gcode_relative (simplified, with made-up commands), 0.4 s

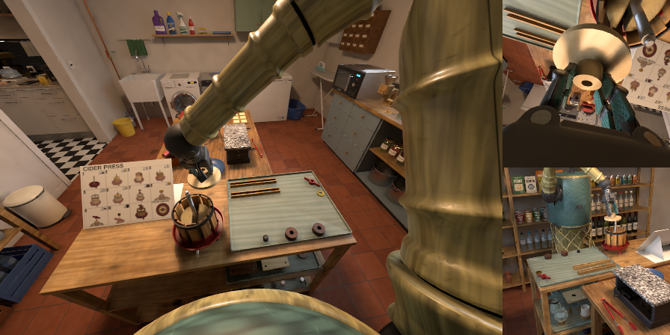R 635 102 331, 54 0 -84, 0 100 -1, 42. Base. Head -8 40. Camera 135 -12 739, 76 -11 -64, -14 -99 0

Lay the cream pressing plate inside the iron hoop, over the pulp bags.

G91 G1 X3.8 Y53.6 Z20.2 A0.0 B0.0 C0.0 S32.8
